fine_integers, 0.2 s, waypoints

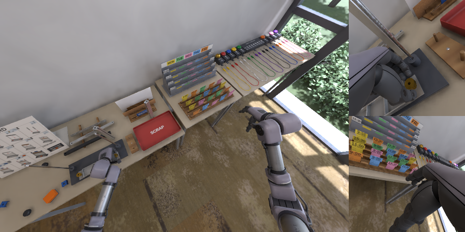R 500 -400 286, 0 0 -100, 100 0 0, 96, tips 15 -12 123, 26 105 124, 5 106 125, -16 106 122, -40 102 103. L 345 409 48, 0 0 -100, -88 -48 0, 31, tips 15 -24 125, 23 -70 125, 5 -69 125, -11 -40 66, -27 -37 59. Base. Head 0 63. Camera 223 0 885, 45 0 -89, 0 -100 0
49997,-39985,28592,22213,22214,-4,9600,1502,-1206,12306,2592,10543,12443,500,10634,12532,-1610,10619,12174,-3972,10202,10318,34499,40864,4775,26988,-16080,-12,3065,1501,-2402,12458,2254,-6991,12516,500,-6943,12516,-1129,-3995,6600,-2697,-3721,5906,0,0,0,-3,10997

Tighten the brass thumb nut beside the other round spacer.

50008,-39987,28602,22219,22211,-8,9600,1499,-1201,12307,2592,10539,12445,500,10631,12533,-1610,10615,12175,-3972,10200,10320,34554,40876,4710,26874,-16275,-52,2267,1501,-3002,12458,2204,-6541,12516,500,-6443,12516,-1149,-3989,6561,-2724,-3714,5915,-19,39,1,-86,11016
